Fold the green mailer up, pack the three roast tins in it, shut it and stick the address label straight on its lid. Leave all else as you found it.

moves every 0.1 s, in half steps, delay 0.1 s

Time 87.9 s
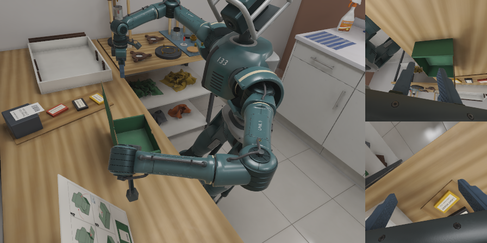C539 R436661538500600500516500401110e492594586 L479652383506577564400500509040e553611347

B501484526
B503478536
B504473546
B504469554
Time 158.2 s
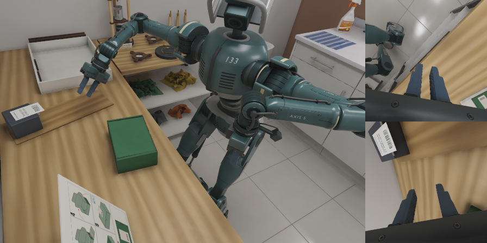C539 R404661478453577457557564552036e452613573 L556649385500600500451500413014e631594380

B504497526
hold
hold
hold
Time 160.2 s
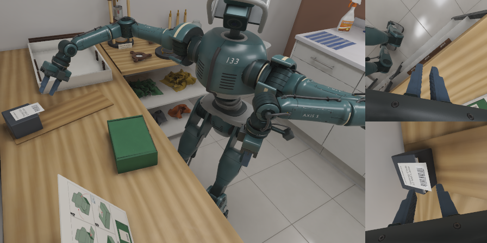C539 R362665484457577453553564556036e442613560 L562649385500600500458500409014e638594385

hold
R483528478500504500500
R466554458500508500500e470504443
R462566453
R465552465
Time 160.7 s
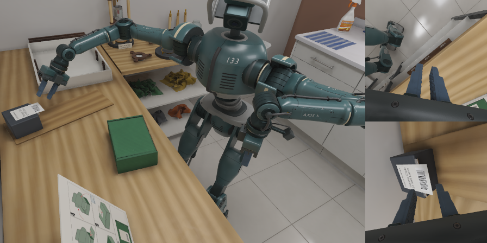C539 R357672479455577455554564555036e437614550 L562649385500600500458500409014e638594385

R475536476
R480514480
R485488484
R488468489
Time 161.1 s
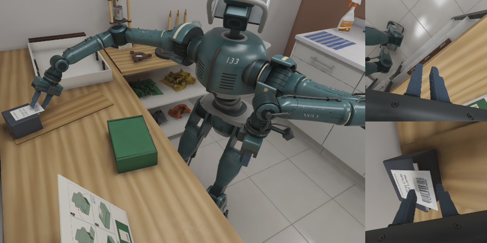C539 R352678474455577455554564554036e435617543 L562649385500600500458500409014e638594385

R494470494
R499490498
hold
hold
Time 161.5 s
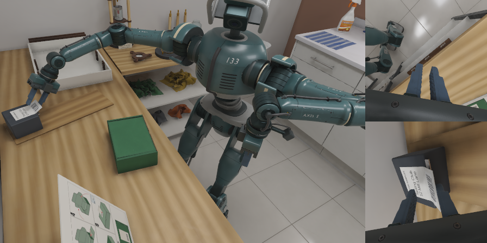C539 R351673472455577455554564554036e435616542 L562649385500600500458500409014e638594385

R501500502500500500464
R502502503
R505502504
R505502504
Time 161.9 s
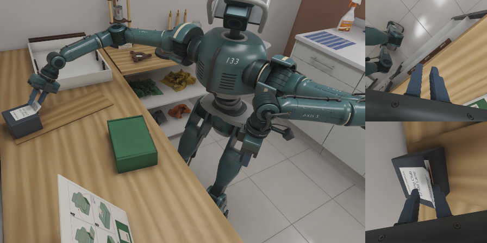C539 R352674473455577455554564554016e435616543 L562649385500600500458500409014e638594385

hold
R501498502 L492502498
R495486496 L452508486503502505500
R492474491500500500500 L410514472504504509500
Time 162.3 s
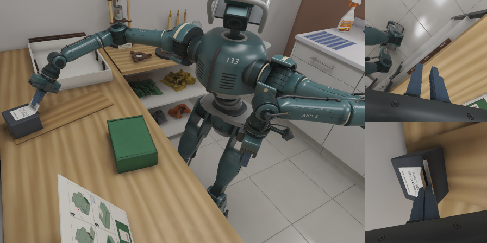C539 R352673473455577455555564554000e435615543 L559649384499600501458500409014e635593384

R487466487 L389518465505504511500
R486464485 L385520465505504511500e404476469
R482452483 L385520465506504513500e403486475
R479436478 L383518466504504514500e403494479
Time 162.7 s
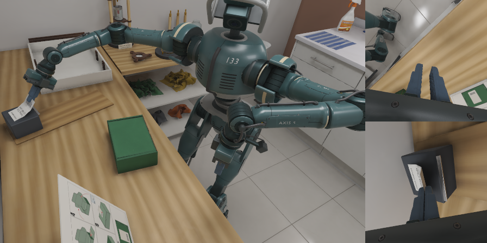C539 R349666471455577455554564554000e434614541 L538653378493600505455501411014e620589378

R486420485 L383520464504504514500
R503410491501500502500 L387518466504504514500
R550440477507494500500 L413514473504502509500
R596480450513488501500e507476526 L440508481503502508500
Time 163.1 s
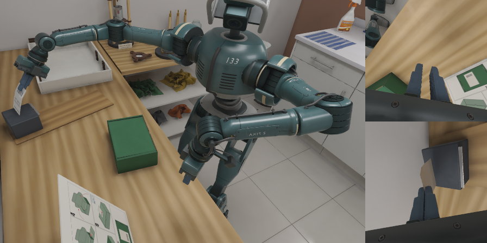C539 R349650468454577455554564555000e433610537 L515657371484598509453501412014e600590375

R620502434516486502500 L469504489
R624504434514488503500 L491502497
R622506435510488508500
R620506434507488510500
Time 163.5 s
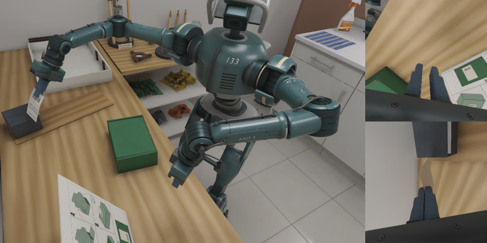C539 R376649453456580459546559566000e435606542 L509658369482598510452500412014e593592374

R620506434502490511500
R621504433498490511500e496492483
R624504434493490512500
R621502433489490512500
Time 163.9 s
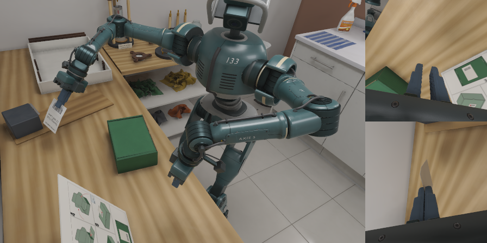C539 R398650440453576456537562569000e434606540 L509658369482598510452500412014e594592374

R621504433485490510500
R625504431479488509500
R623504432474488505500e495504444
R625504431472490501500
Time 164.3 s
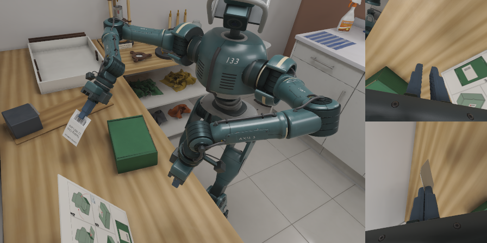C539 R426651424451565442525574562000e432607528 L509658369482598510452500412014e594592374

R626502430470490498500
R620504434470490494500
R595502448474490493500
R562502467482494495500
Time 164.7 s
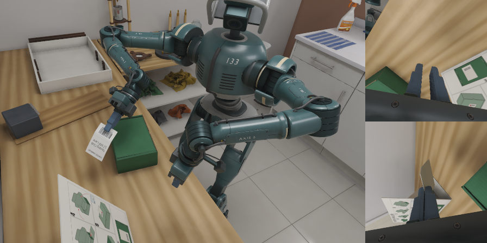C539 R450651411457553427524585547000e432612513 L509658369482598510452500412014e594592374

R531500482
hold
hold
R498500501500498500500
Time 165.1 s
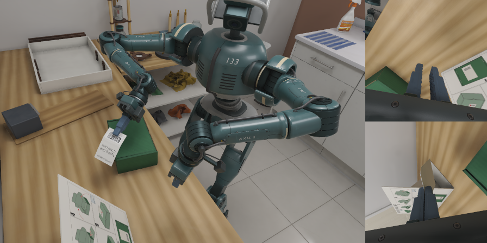C539 R454651408458550424524586544000e433613510 L509658369482598510452500412014e594592374

hold
hold
B500500499
B499502493
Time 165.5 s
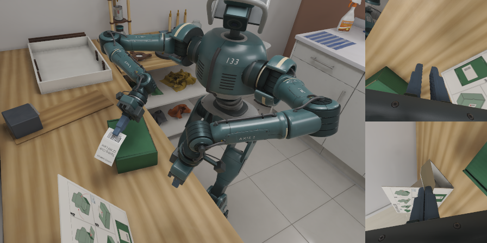C539 R454651409459550424524586544000e433613511 L509658369482598510452500412014e593592374

B496505483
B494509470
B492512458
B490516447
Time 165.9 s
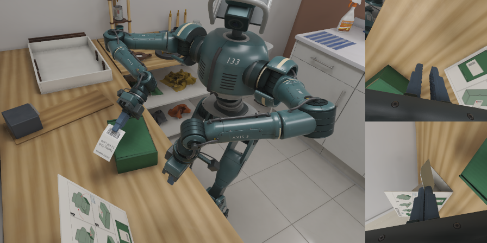C539 R452651417453550427527586542000e438613520 L503658373483598512445500416014e588592371

B488519438
B487521430
B486522424
B486523420
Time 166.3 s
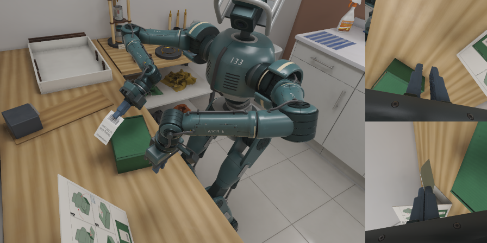C539 R448651435442550436534586537000e450613536 L492658384485598514432500427014e577592368

B486524420
B486524421
B486523424
B487521429
